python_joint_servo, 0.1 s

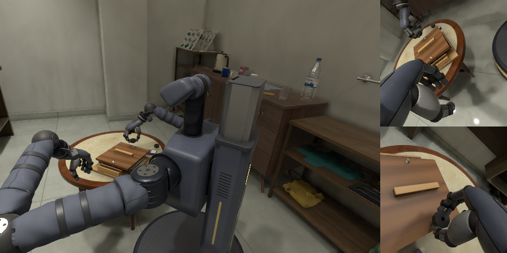R joints 46 51 -31 104 75 -80 -11, 544 -245 582, 0 0 -100, 69 72 0, 28, tips 15 25 124, 24 68 125, 6 69 125, -10 42 56, -22 42 51. L joints 84 64 -72 116 113 -71 -34, 432 183 647, 0 0 -100, -10 99 0, 36, tips 15 -21 124, 21 -72 126, 4 -72 126, -12 -73 122, -28 -75 109. Torso joints 284. Base. Camera -225 621 1199, 38 -83 -41, -89 -45 9
right.servo_j([0.808, 0.882, -0.538, 1.815, 1.306, -1.396, -0.189])
right.gripper.move(0.028)
right.move_thumb(0.015, 0.025, 0.124)
right.move_index(0.024, 0.068, 0.125)
right.move_middle(0.006, 0.069, 0.125)
right.move_ring(-0.010, 0.042, 0.056)
right.move_little(-0.022, 0.042, 0.051)
left.servo_j([1.471, 1.116, -1.260, 2.017, 1.974, -1.243, -0.590])
left.gripper.move(0.036)
left.move_thumb(0.015, -0.021, 0.124)
left.move_index(0.021, -0.072, 0.126)
left.move_middle(0.004, -0.072, 0.126)
left.move_ring(-0.012, -0.073, 0.122)
left.move_little(-0.028, -0.075, 0.109)
torso.move(0.284)
base.move(0.000, 0.000, 0.000)

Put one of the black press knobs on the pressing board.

right.servo_j([0.802, 0.883, -0.538, 1.814, 1.304, -1.391, -0.190])
right.gripper.move(0.013)
right.move_thumb(0.016, 0.043, 0.119)
right.move_index(0.023, 0.058, 0.122)
right.move_middle(0.006, 0.059, 0.121)
right.move_little(-0.021, 0.041, 0.052)
left.move_index(0.021, -0.073, 0.126)
left.move_ring(-0.012, -0.072, 0.122)
